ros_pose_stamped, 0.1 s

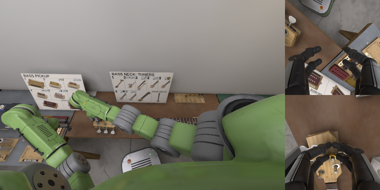R 452 206 60, -3 -8 -100, 92 -39 0, 0, tips 18 -9 145, 18 7 144, -18 16 146, -18 -15 146. L 386 412 134, 0 -1 -100, -39 92 0, 55, tips 19 36 147, 18 -36 147, -18 -36 147, -18 35 147. Base. Head -16 57. Camera 101 -16 782, 52 -15 -84, -28 -96 0
right_pose: {position: {x: 0.4523, y: 0.2059, z: 0.0605}, orientation: {x: 0.832, y: 0.553, z: -0.035, w: 0.023}}
right_gripper: {position: 0.0000}
right_thumb: {thumb_x: 0.0183, thumb_y: -0.0090, thumb_z: 0.1446}
right_index: {index_x: 0.0184, index_y: 0.0066, index_z: 0.1438}
right_middle: {middle_x: -0.0184, middle_y: 0.0157, middle_z: 0.1460}
right_ring: {ring_x: -0.0184, ring_y: -0.0155, ring_z: 0.1461}
left_pose: {position: {x: 0.3858, y: 0.4118, z: 0.1341}, orientation: {x: 0.199, y: -0.980, z: 0.002, w: 0.001}}
left_gripper: {position: 0.0553}
left_thumb: {thumb_x: 0.0185, thumb_y: 0.0357, thumb_z: 0.1470}
left_index: {index_x: 0.0184, index_y: -0.0356, index_z: 0.1467}
left_middle: {middle_x: -0.0184, middle_y: -0.0358, middle_z: 0.1468}
left_ring: {ring_x: -0.0184, ring_y: 0.0353, ring_z: 0.1469}
base: {forward: 0.0000, left: 0.0000, turn_left: 0.000}
head: {pan: -0.279, tilt: 0.995}

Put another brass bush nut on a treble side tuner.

right_pose: {position: {x: 0.4576, y: 0.2028, z: 0.0593}, orientation: {x: 0.905, y: 0.424, z: -0.037, w: 0.016}}
right_gripper: {position: 0.0003}
right_thumb: {thumb_x: 0.0183, thumb_y: -0.0097, thumb_z: 0.1445}
right_index: {index_x: 0.0184, index_y: 0.0058, index_z: 0.1437}
right_middle: {middle_x: -0.0184, middle_y: 0.0077, middle_z: 0.1433}
right_ring: {ring_x: -0.0184, ring_y: -0.0078, ring_z: 0.1439}
left_pose: {position: {x: 0.3857, y: 0.4116, z: 0.1343}, orientation: {x: 0.199, y: -0.980, z: 0.002, w: 0.001}}
left_gripper: {position: 0.0551}
left_index: {index_x: 0.0184, index_y: -0.0352, index_z: 0.1463}
left_middle: {middle_x: -0.0184, middle_y: -0.0358, middle_z: 0.1469}
left_ring: {ring_x: -0.0184, ring_y: 0.0352, ring_z: 0.1470}
base: {forward: 0.0001, left: 0.0000, turn_left: 0.000}
